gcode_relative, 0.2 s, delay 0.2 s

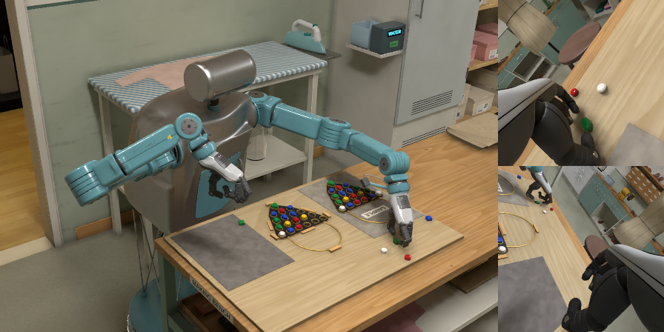R 450 -288 1026, 0 0 -100, 98 20 0, 21, tips 17 21 107, 17 72 108, 6 44 74. L 760 88 838, 0 0 -100, -80 60 0, 24, tips 16 -20 106, 17 -74 107, 6 -44 74. Base. Camera 1322 -1333 1842, -54 70 -46, 79 62 1

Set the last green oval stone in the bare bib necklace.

T1 G91 G1 X0.0 Y0.0 Z0.0 A0.0 B0.0 C0.0 S21.3
T2 G91 G1 X0.0 Y-0.2 Z-4.9 A0.0 B0.0 C0.0 S22.2
T2 M100 (thumb) 0.0 2.4 1.2
T2 M100 (index) 0.0 -2.7 1.2
T2 M100 (middle) 0.0 -0.1 1.5
